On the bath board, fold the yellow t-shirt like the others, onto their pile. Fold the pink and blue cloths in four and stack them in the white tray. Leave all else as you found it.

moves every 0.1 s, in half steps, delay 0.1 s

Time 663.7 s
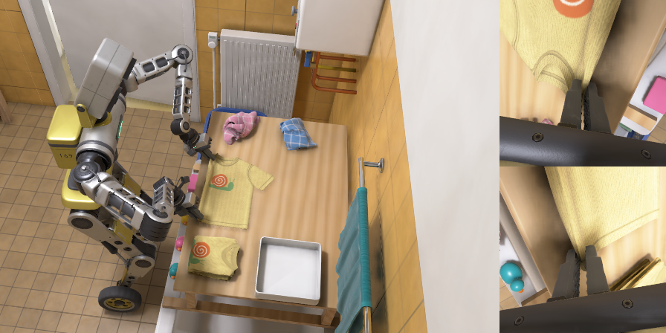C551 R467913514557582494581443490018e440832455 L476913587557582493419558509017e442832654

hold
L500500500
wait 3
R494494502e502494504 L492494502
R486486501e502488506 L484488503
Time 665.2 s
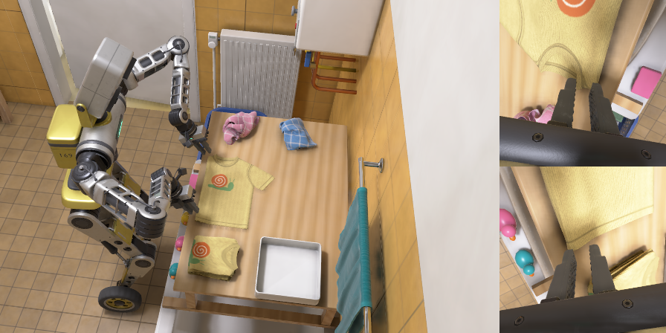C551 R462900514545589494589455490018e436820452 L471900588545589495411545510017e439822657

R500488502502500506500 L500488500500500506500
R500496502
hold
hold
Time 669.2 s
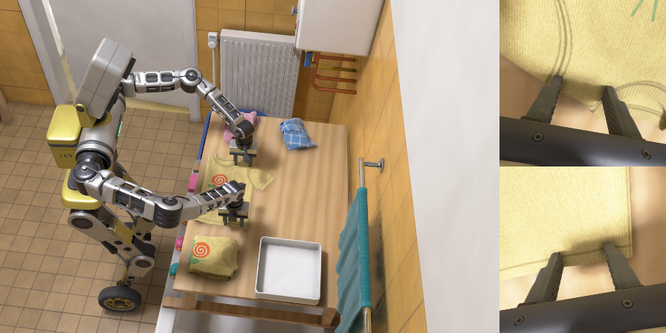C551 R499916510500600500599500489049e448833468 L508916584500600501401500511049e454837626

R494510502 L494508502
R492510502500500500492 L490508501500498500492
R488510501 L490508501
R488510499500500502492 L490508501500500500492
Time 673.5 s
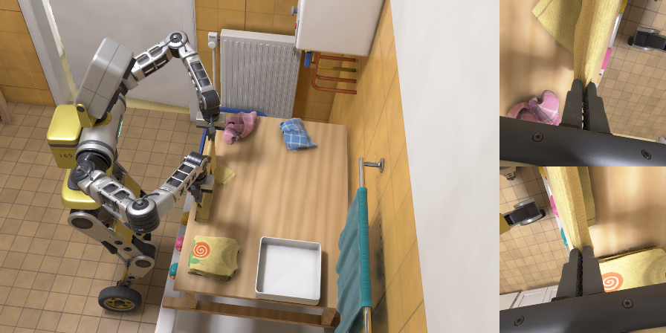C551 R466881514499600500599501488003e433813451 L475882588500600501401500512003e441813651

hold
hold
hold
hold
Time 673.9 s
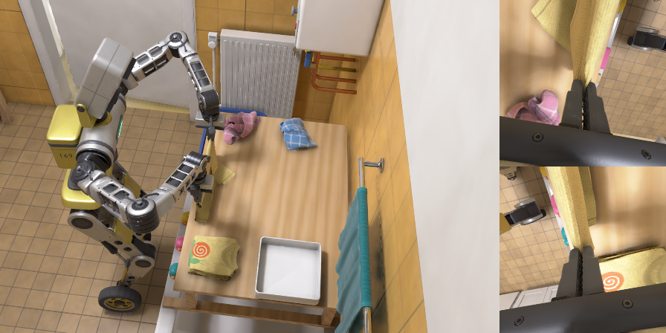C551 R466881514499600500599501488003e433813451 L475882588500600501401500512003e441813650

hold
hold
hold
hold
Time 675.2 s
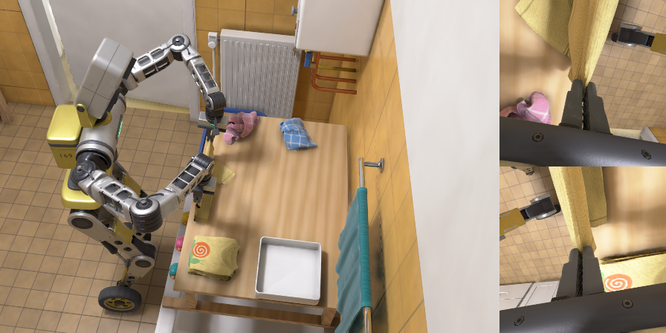C551 R465884514482598502598518489003e437816454 L474884588482598502402482511003e445817646

R514526499503500518500 L512526499501500518500
R520530497501500512500 L520530499501500512500
R524532497500500508500 L524532497502500506500
R524530497 L526530498
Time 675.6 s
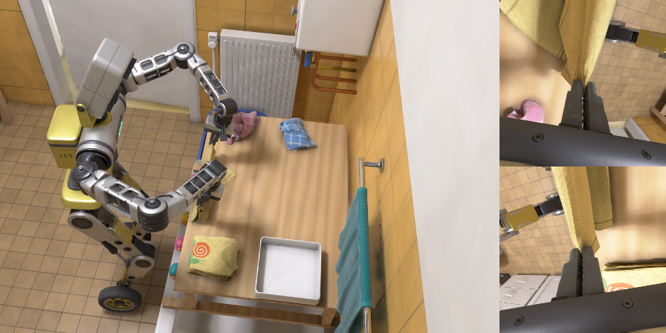C551 R468890513470595503595530490003e441821458 L477890588470595504405470511003e449822640

R526528498 L528528498500500500500
R528526498 L528526498
R530526498 L528526498
R530528496 L530526498
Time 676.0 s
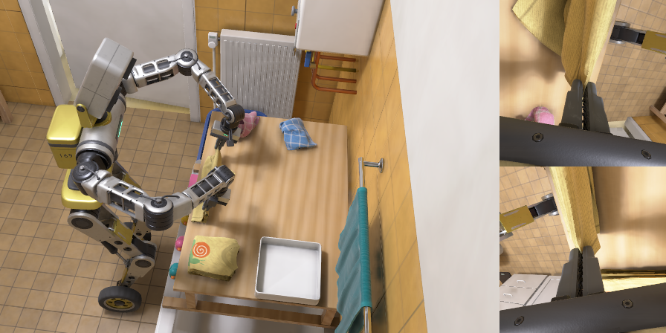C551 R474896513469595503594531489003e443825461 L482895587469595504405469511003e451826636

R530526496 L530526496
R528526496e511510519 L530526498
R528526498500500498500 L528528498
R528526498 L528528498
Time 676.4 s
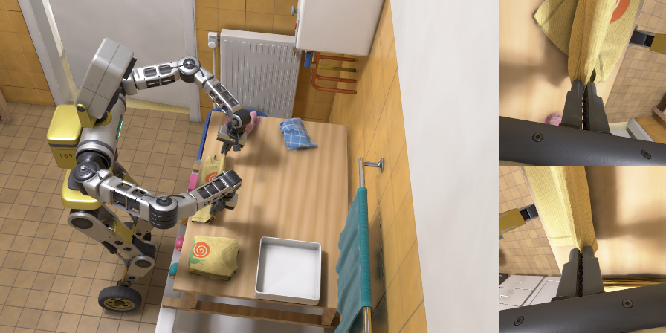C551 R480901512469595503594531489003e446828465 L489901587469595504405469511003e454831630

R528528498 L528526498500500498500
R530528498500500498500 L528526498
R530526498 L528526498500500498500
R530524496500500498500 L530526496
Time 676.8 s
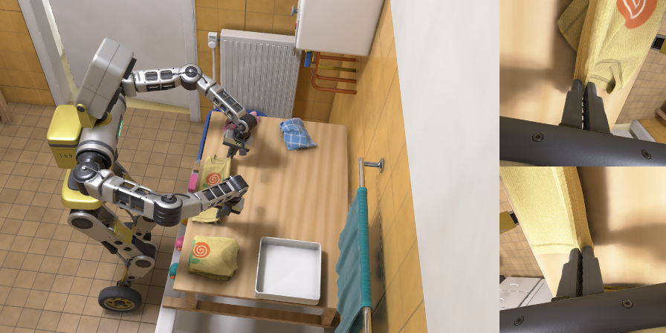C551 R487907511470595503595530490003e448832470 L495907586470595504405470511003e455835624

R530524496500500498500 L530526496500500498500
R530524498 L530522496500500496500
R524518499500500498500 L526518498
R518512497498500496500 L520512499
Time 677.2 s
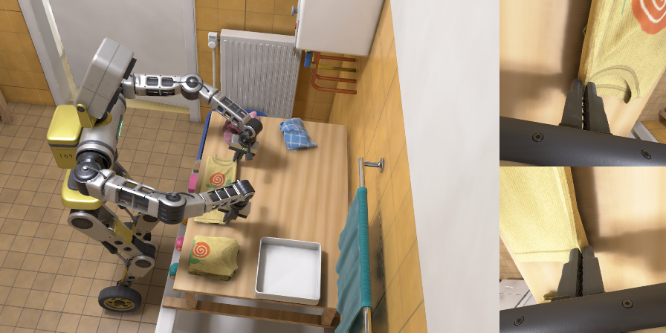C551 R493912511471596503595529489003e450836475 L501912585472596504405472511003e456840615

R510506499 L510506499500500498500
hold
hold
hold
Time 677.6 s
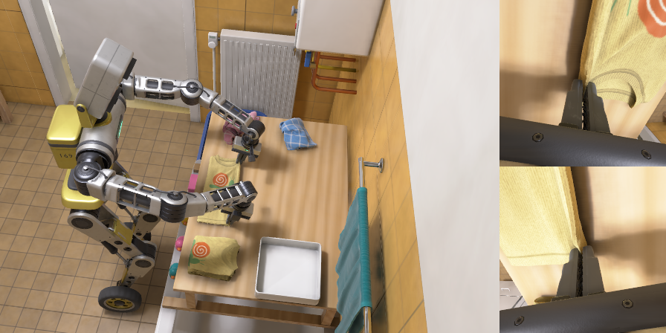C551 R495913511473596502596527489003e451836476 L503913585473596504404473511003e456841613

hold
hold
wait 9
R500500500500500500517 L500500500500500500516
hold
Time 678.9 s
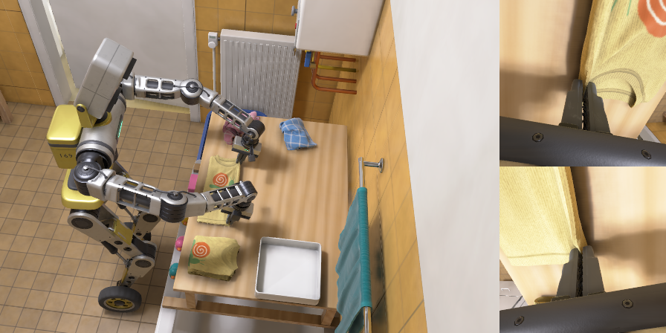C551 R495913511473596502596527489018e451836476 L503913585473596504404473511015e456841614

hold
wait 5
R508490498500500498500 L508490500498500498500
R514476497500500494500 L516478499498502494500
R518464499501502490500 L518464499499504490500
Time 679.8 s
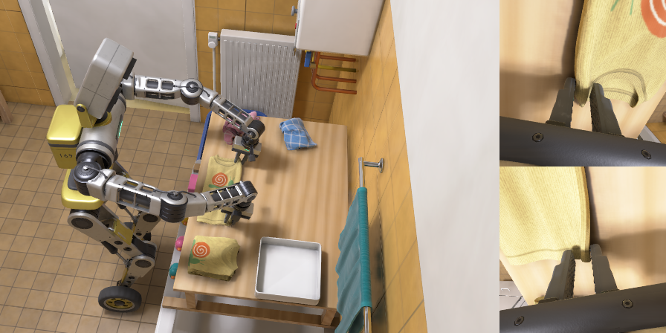C551 R496912510474597503596526489020e451835475 L504912585474597503404474511019e456840614

R514458499499506486500 L514458499497506486500
R508456500497514482500 L506456500495512484500
R502458504497522482500 L496458500495520482500
R500460506495526482500 L486462497495526480500e489450557
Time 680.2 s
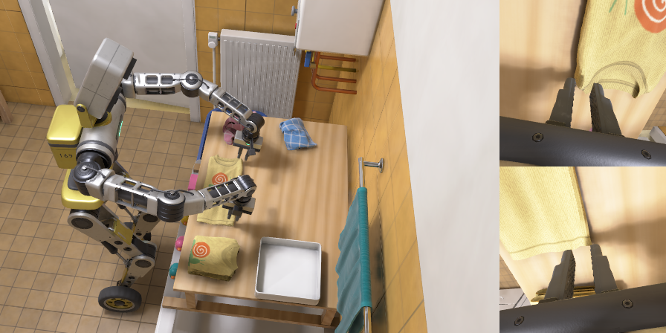C551 R498903510485599502597515482020e448828470 L507903585485599502403485519019e455832623

R502464508495524482500 L478466497495526480500
R500474508497520484500 L476474499497520484500
R500484506499516488500 L478482501499514490500
R500492502498508494500 L486492499498508496500
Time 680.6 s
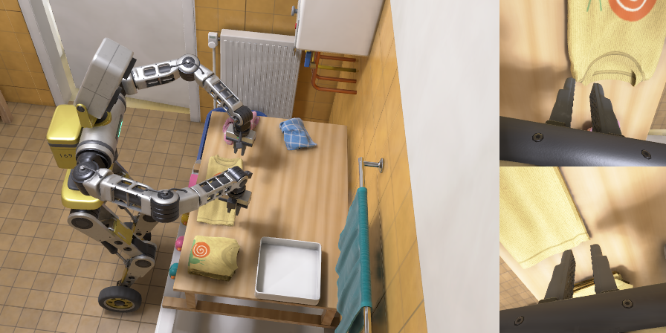C551 R498896512498600501594502466020e446822466 L502897584498600501406498535019e452824633

hold
R500500500 L500500500
L500500500500500500500
hold
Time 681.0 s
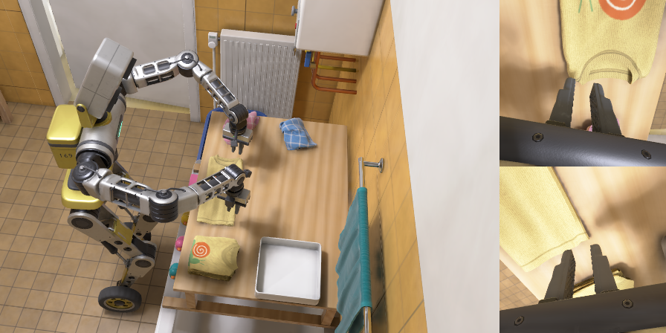C551 R499896512500600500593500464020e446822466 L501896584500600500407500537019e452824634

hold
R500500504500506500534 L494500500500494500534
R502500508500510502500 L486500501498486498500
R501500514498516502500e507492518 L478500501496476496500
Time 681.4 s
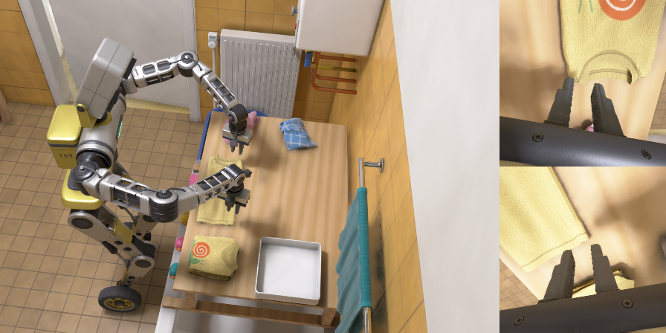C551 R498896513500600500592501461050e446822467 L500896584500600500406500534051e451823635

R501500516498522502500 L474500500494470496500
R501500518498524502500 L472500498494468496500
R499500518500524504500 L470500494494468494500
R499502520500524504500 L472502494496468494500
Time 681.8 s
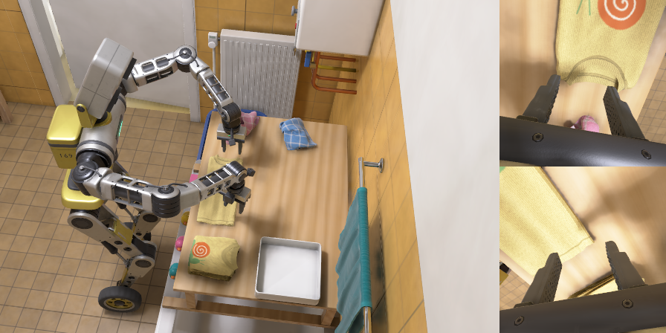C551 R499896516498600499585502447054e448821471 L495896584504600496401504513053e448821641

R501500520500524502500 L472502492496468496500
R501502520498522502500 L475502490494468496500
R501502520498522502500 L475502490494468496500
R501502522498524504500 L477500491494468494500e494484506
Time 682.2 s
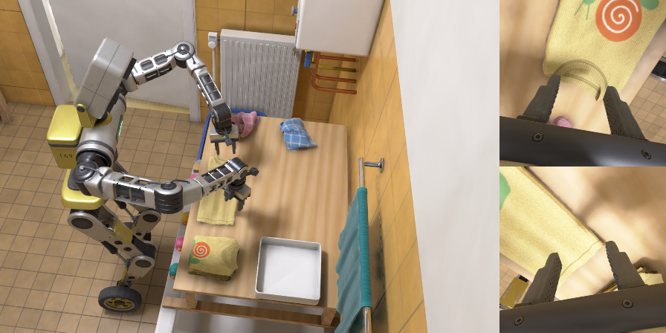C551 R499896520495600499575503433054e450821475 L489896582509599494401509489053e447820644

R503502522500524504500 L477500487494468494500
R501502522500524502500 L477502485496468496500
R501502522500524502500 L479504485496468496500
R501502522498522504500 L479502485494468496500
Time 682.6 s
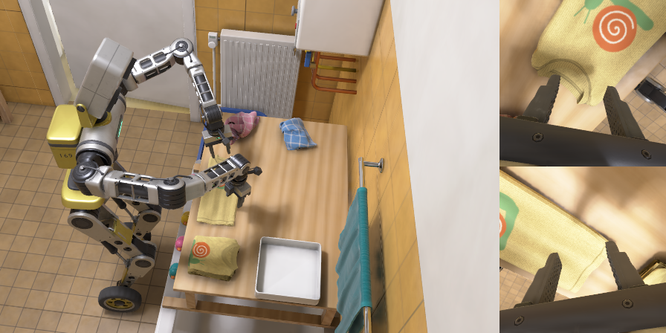C551 R499896525493600500561504421054e451822480 L484896580515599494407512466053e446817644

R501504522498522504500 L481502483494468496500
R501504524498524502500 L483504483494466494500
R503502522500524502500 L483504481494466494500
R503502522500524502500 L483502481494468496500
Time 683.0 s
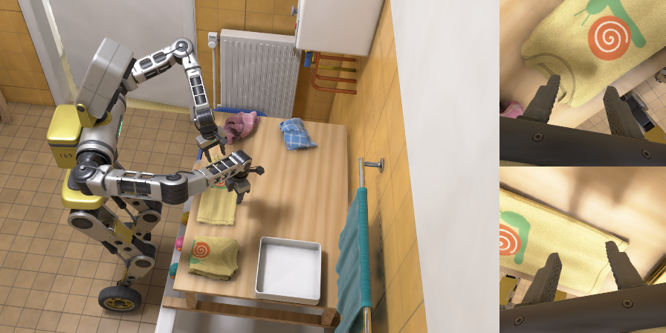C551 R499897531490600500545504411054e452823485 L479897576521598494420514441053e447816643

R501504524498524502500 L485502479496468496500
R501504524498524504500 L487504479496468496500
R503504524500522504500 L489504477494468494500
R502504526500522502500 L489504475494468496500e510496475
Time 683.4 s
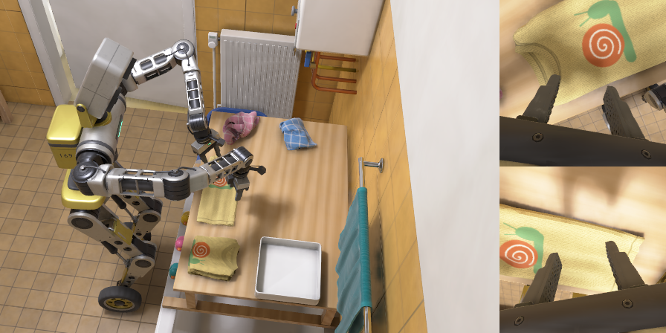C551 R500898536488599501528504404054e454825490 L476898571526596496437514424053e449816638

R500506528498522500500 L488506473492468498500e510496471
R502506530498522500500 L490508465492468500500e514506467
R502508534498522500500 L489510457492468502500e516512463
R502512536498522500500 L491512453490468501500e515512457
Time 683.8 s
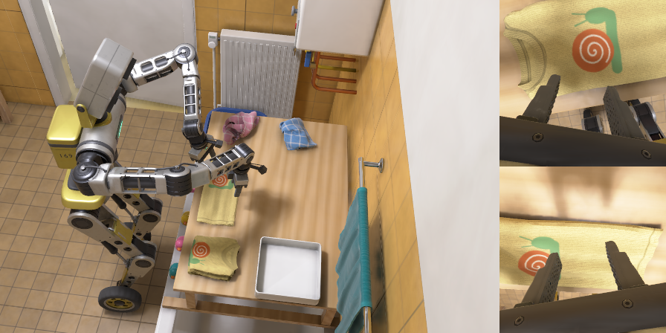C551 R500899542488599502512503401054e454826496 L474900564527596497457510410053e451817631

R502516534496522500500 L491514451490468501500e515516457
R502518530496522502500 L491518455490468501500e514522461
R502522526498522500500 L492522463492470500500e512522465
R501534516498518500500 L495532478492474500500e508522472
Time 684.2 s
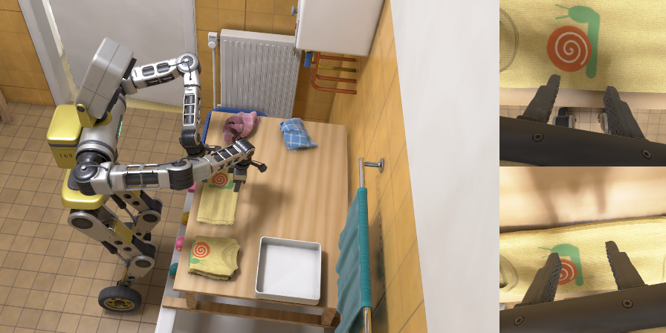C551 R501902548487599501497501400054e455829503 L472903556527596497476503403053e454821622

R502540508498514500500 L499540488494478500500
R500546504 L500546496496488502500
R502546500 L500546498
R500532500 L498530500500500500500
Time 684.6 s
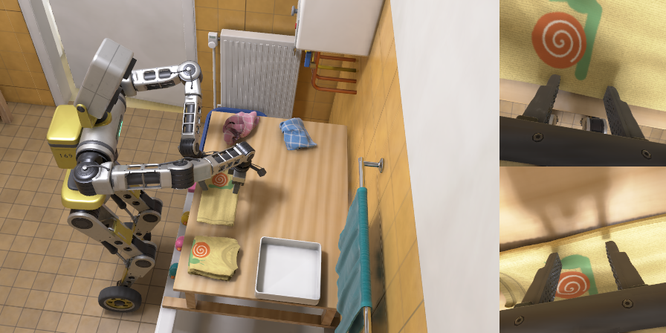C551 R501911550488599501489500401054e455836506 L472911553527596497489500401053e455827619

L498512500
L500500500
hold
hold
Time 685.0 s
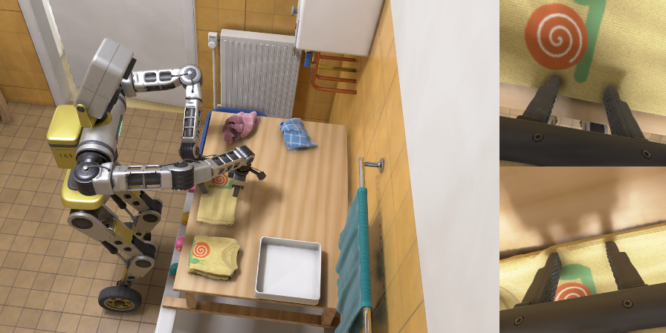C551 R501914550488599501489500401054e454836506 L471914553527596497489500401053e455828619

hold
R500502500 L500500500
R500504500 L500504500
R500508500 L500506500
R500508500 L500508500
R500508500 L500508500
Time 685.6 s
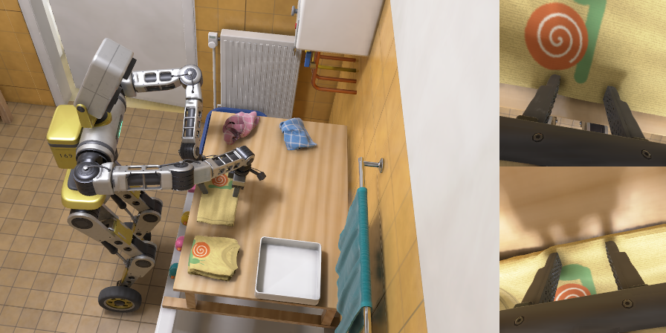C551 R501915550488599501489500401054e454837507 L471915553527596497489500401053e455828619

R500508500 L500506500
R500510500
R500510500 L500506500
hold
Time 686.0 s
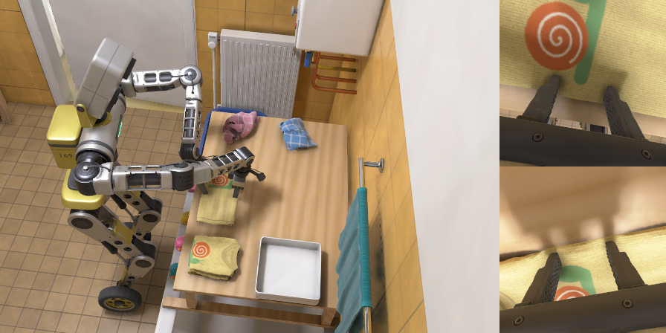C551 R501916550488599501489500401054e454838507 L471915553527596497489500401053e455829618

hold
L500506500
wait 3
R500508500500500500492 L500508500500500500492
hold
L500506502500500502492
R500510498500500500492
